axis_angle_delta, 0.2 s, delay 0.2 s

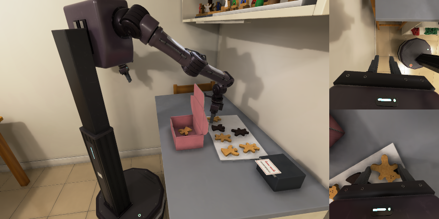R 475 -412 26, -3 12 -99, 97 25 0, 77. L 428 336 185, 19 -23 -96, -76 -65 0, 30. Base. Camera -454 -804 607, 67 58 -46, 63 -77 -6

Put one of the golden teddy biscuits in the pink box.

right position: 2.3 4.5 4.2; rotation: 0.14 -0.32 -0.94 8.6; gripper: 7.5
left position: 0.0 0.0 0.0; rotation: 0.60 -0.80 -0.08 0.1
base: 0.0 0.0 0.0
